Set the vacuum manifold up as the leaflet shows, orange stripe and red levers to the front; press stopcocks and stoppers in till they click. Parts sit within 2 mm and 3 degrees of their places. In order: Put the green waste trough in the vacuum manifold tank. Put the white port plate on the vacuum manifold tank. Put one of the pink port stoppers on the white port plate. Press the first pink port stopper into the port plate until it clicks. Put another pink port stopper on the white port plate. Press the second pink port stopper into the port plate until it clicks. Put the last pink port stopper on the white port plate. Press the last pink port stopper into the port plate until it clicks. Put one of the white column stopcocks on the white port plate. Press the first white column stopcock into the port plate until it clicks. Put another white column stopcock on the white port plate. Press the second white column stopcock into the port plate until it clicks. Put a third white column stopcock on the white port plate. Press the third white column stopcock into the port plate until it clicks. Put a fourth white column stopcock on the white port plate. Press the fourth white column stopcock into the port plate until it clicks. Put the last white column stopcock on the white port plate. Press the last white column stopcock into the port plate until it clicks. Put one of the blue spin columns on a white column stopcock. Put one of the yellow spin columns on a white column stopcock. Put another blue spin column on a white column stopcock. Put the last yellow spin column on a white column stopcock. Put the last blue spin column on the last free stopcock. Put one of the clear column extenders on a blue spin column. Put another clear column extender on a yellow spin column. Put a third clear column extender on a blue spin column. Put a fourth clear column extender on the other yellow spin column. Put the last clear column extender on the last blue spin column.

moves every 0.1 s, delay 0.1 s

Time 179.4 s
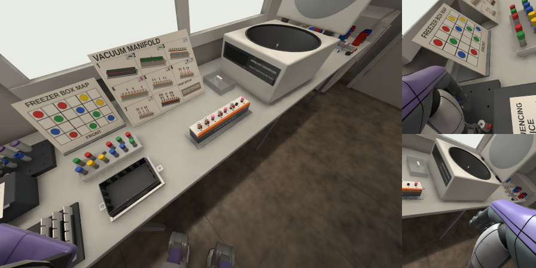C555 R598531275500600500520500598096t515488623i521606624m504606625r487607622e623537209 L338602285500600500462500408013t515472624i515434625m507456574r490460566e375534215 E512554

L500518500
L500514501
L500508500
L500503500
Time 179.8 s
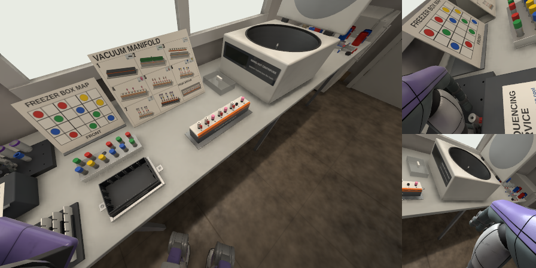C555 R598531275500600500520500598096t515488623i521606624m504606625r487607622e623537209 L338609285500600500462500408013t515472624i515434625m507456574r490460566e375537216 E512554

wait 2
Lt500498500i500502500
Lt500496500i500505500
hold
Lt499496500i500505500
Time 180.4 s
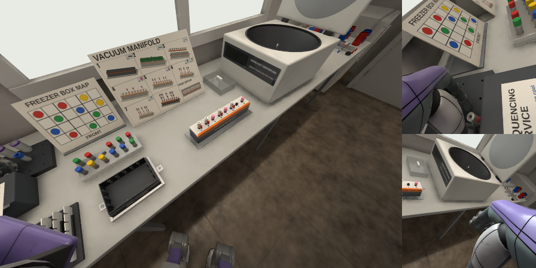C555 R598531275500600500520500598096t515488623i521606624m504606625r487607622e623537209 L338609285500600500462500408009t515470624i515437625m507456574r490460566e375537216 E512554

Lt500496500i501505500
Li501505500
Lt500496500i501505500
Lt500498499i500503499
